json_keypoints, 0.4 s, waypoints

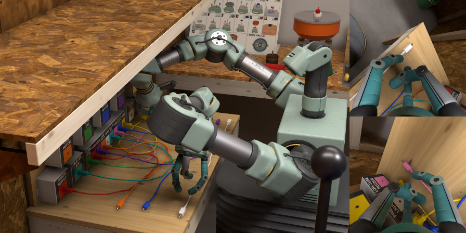R 573 -223 54, -1 -58 -81, 0 81 -58, 28, tips 0 28 102, 17 10 147, -17 9 147. L 329 237 54, 5 58 -81, 6 81 58, 29, tips 0 -28 102, 17 -10 146, -17 -10 146. Base. Camera -33 1433 846, 28 -86 -42, -95 -30 -1
{"right": {"points": [573.8, -153.3, 151.6, 572.7, -243.1, 68.3, 572.7, -203.8, 40.1], "thumb": [0.0, 28.2, 102.2], "index": [16.5, 9.6, 146.7], "middle": [-16.8, 9.5, 146.9]}, "left": {"points": [323.0, 167.2, 151.7, 330.5, 256.4, 68.2, 327.7, 216.7, 39.8], "thumb": [0.0, -28.1, 102.3], "index": [17.0, -9.8, 146.2], "middle": [-16.9, -9.8, 146.2]}, "base": [0.0, 0.0, 0.000]}

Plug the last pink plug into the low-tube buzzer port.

{"right": {"points": [581.2, -157.3, 139.1, 567.9, -246.7, 56.5, 573.9, -208.3, 28.0], "thumb": [0.0, 28.1, 102.3], "index": [16.6, 9.7, 146.7], "middle": [-16.7, 9.4, 146.9]}, "left": {"points": [323.7, 171.4, 139.3, 324.1, 261.7, 56.5, 324.1, 221.7, 27.6], "index": [16.9, -9.8, 146.2], "middle": [-16.8, -9.9, 146.2]}}
